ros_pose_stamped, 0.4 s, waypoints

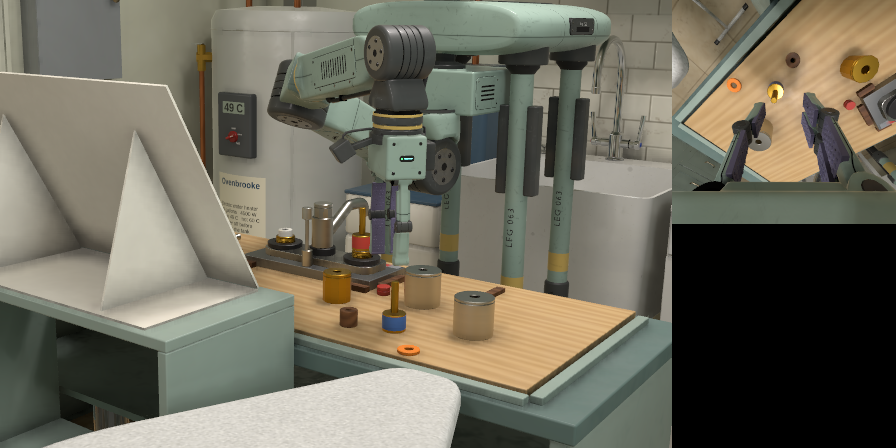R 740 267 122, -1 -1 -100, -64 -77 1, 47. Camera 1732 893 412, -79 -57 -22, -59 81 2
pose: {position: {x: 0.7401, y: 0.2667, z: 0.1218}, orientation: {x: 0.940, y: -0.341, z: -0.004, w: 0.005}}
gripper: {position: 0.0473}

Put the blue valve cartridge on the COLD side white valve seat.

pose: {position: {x: 0.7503, y: 0.2766, z: 0.1138}, orientation: {x: 0.940, y: -0.341, z: -0.002, w: -0.001}}
